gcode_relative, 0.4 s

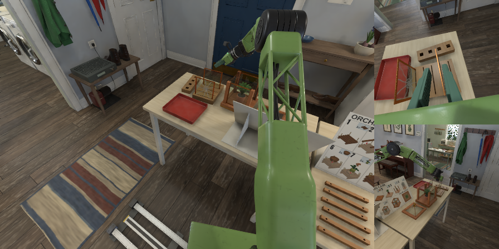R 1129 216 988, 23 69 -69, 95 -31 0, 26. Base. Camera 19 209 1556, 68 13 -73, 18 -98 0

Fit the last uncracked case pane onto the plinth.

G91 G1 X3.5 Y14.3 Z-44.3
